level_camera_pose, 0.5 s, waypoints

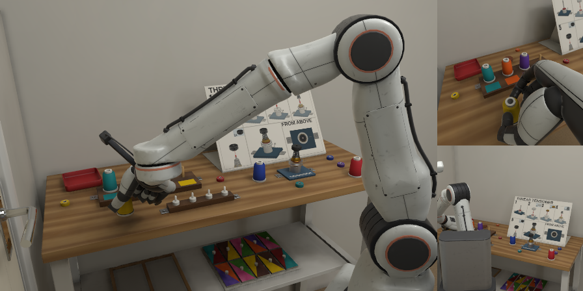R -251 457 853, -61 77 19, 30 0 95, 15, tips 24 40 154, 25 92 156, 9 62 95, -14 58 85, -30 58 76. Base. Camera 1378, -1 34 94, 100 2 0
R437614463439577519530500595015t500500500i500500500m500500500r500500500l500500500 B500500500

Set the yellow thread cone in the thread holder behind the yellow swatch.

R445602478442577526541500591001t501509497i501491496m500502495r500503495l500502496
